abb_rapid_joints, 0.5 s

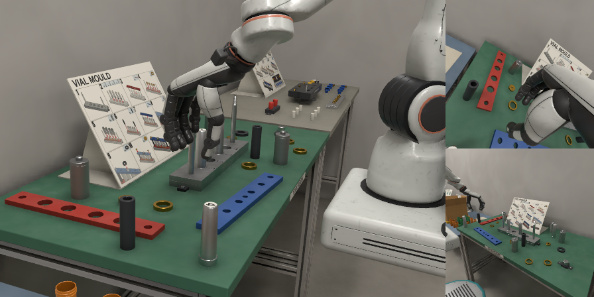R joints -37 -12 138 -62 45 73, 460 181 190, 3 -2 -100, 98 -20 4, 54, tips 21 29 176, 30 104 178, 5 105 178, -18 105 173, -39 107 155. Torso joints 507. Base. Camera 31 1015 480, 38 -88 -30, -91 -41 5
MoveAbsJ [-36.8,-12.3,137.6,-62.0,44.7,72.8], vmax, fine, tool0;
g_MoveTo 53.8;
Set_thumb [20.8,29.2,176.2];
Set_index [29.5,103.7,177.9];
Set_middle [5.2,104.8,178.1];
Set_ring [-17.8,104.8,173.1];
Set_little [-38.9,107.2,155.5];
Set_torso [507.1];
Set_base [0.0,0.0,0.0];

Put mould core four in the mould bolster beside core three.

MoveAbsJ [-56.7,-7.3,136.0,-64.6,58.7,88.5], vmax, fine, tool0;
g_MoveTo 54.2;
Set_thumb [21.0,29.4,176.9];
Set_index [29.6,103.7,178.0];
Set_little [-38.9,107.4,155.5];
